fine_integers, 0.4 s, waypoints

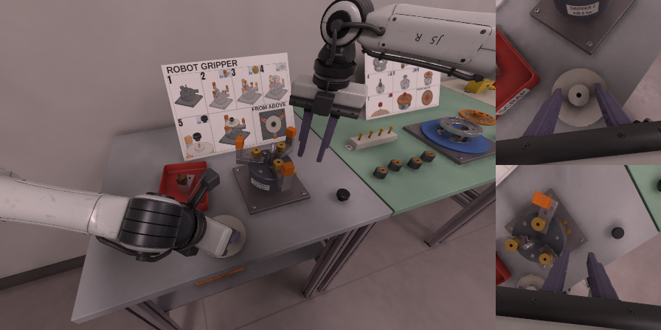R 530 -158 160, 0 0 -100, -45 -89 0, 33. L 411 53 23, 45 -23 -86, -46 -89 0, 60. Head -1 43. Camera 153 -2 475, 73 -1 -68, -2 -100 0
52994,-15817,15959,-30527,7247,-45,3314,41100,5315,2338,28369,-6972,7671,5996,-203,7507

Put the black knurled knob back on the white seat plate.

52100,-22995,11616,-31160,-4198,-32,3314,41098,5322,2344,28377,-6974,7667,5996,-225,7496
